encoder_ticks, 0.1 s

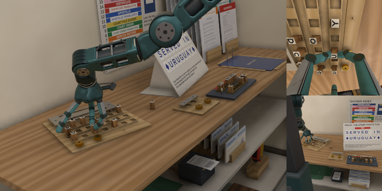R joints -31 45 35 -39 -74 -89, 572 222 45, 2 5 -100, -65 76 2, 81, tips 0 -16 153, 14 8 150, -99 57 134. Torso joints 724. Base. Camera -237 947 519, 59 -74 -34, -80 -60 -8
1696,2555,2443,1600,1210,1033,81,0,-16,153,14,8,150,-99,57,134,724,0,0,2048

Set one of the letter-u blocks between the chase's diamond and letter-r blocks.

1705,2499,2639,1615,1089,981,67,0,-12,150,8,5,146,-99,57,134,724,0,0,2048
